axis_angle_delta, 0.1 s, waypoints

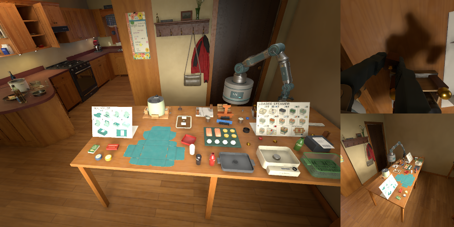R 360 428 848, 0 0 -100, 97 -24 0, 27. Base. Camera 1998 -73 1730, -76 -36 -55, -38 92 -7

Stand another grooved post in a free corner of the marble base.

position: -0.1 -0.4 4.6; rotation: -0.75 0.10 -0.66 0.5; gripper: 0.0
base: 0.0 0.1 0.0
